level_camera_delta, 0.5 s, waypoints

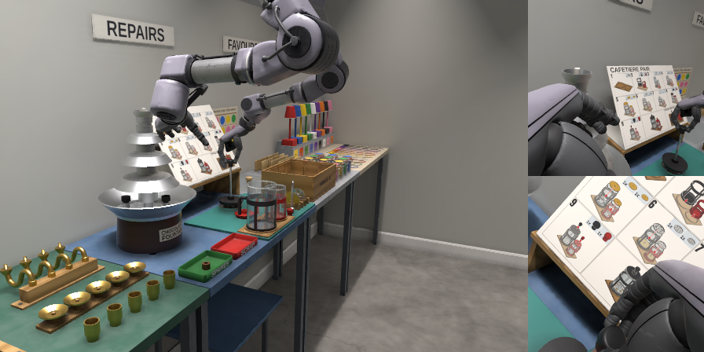R -122 311 1581, 0 100 -1, -98 0 20, 19, tips 15 30 124, 22 63 125, 5 63 125, -12 42 56, -28 39 51. L -188 151 1120, 38 68 63, 69 25 -68, 96, tips 15 11 123, 26 -103 125, 5 -104 125, -16 -104 122, -40 -101 104. Base. Camera 513, 0 23 97, 100 -1 0

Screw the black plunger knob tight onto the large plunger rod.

R500505499501611499485t506541479i498478491m500479489r500500501l500500501 L500500500t500500501i500498500m500500500r500500500l500500500 B500500500
